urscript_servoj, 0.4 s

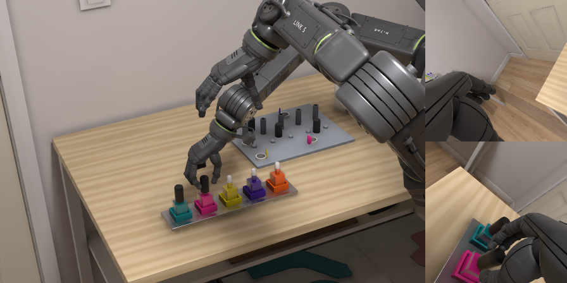R joints 98 20 -116 87 76 -37 40, 582 4 86, -2 -2 -100, 78 62 -3, 25, tips 12 20 105, 20 58 105, 5 58 105, -8 35 52, -18 33 47. L joints 167 45 -132 117 105 -81 78, 433 217 412, 0 0 -100, -93 -38 0, 81, tips 13 10 103, 18 -89 104, 3 -90 105, -11 -90 102, -24 -88 86. Torso joints 685. Base. Camera 35 1256 993, 33 -80 -51, -93 -36 -4
servoj([1.7123, 0.3488, -2.0269, 1.5129, 1.3197, -0.6485, 0.6966]) # right
rq_move(176) # right
set_thumb([0.012, 0.020, 0.105]) # right
set_index([0.020, 0.058, 0.105]) # right
set_middle([0.005, 0.058, 0.105]) # right
set_ring([-0.008, 0.035, 0.052]) # right
set_little([-0.018, 0.033, 0.047]) # right
servoj([2.9076, 0.7813, -2.3008, 2.0461, 1.8303, -1.4118, 1.3561]) # left
rq_move(0) # left
set_thumb([0.013, 0.010, 0.103]) # left
set_index([0.018, -0.089, 0.104]) # left
set_middle([0.003, -0.090, 0.105]) # left
set_ring([-0.011, -0.090, 0.102]) # left
set_little([-0.024, -0.088, 0.086]) # left
set_torso([0.685])
set_base([0.000, 0.000, 0.0000])

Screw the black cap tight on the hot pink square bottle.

servoj([1.4633, 0.3024, -1.6577, 1.0752, 2.0595, -0.9931, -0.9705]) # right
set_index([0.020, 0.057, 0.105]) # right
set_ring([-0.008, 0.035, 0.055]) # right
set_little([-0.018, 0.033, 0.049]) # right
servoj([2.9069, 0.7822, -2.3022, 2.0483, 1.8285, -1.4107, 1.3575]) # left
set_base([0.000, 0.000, -0.0001])
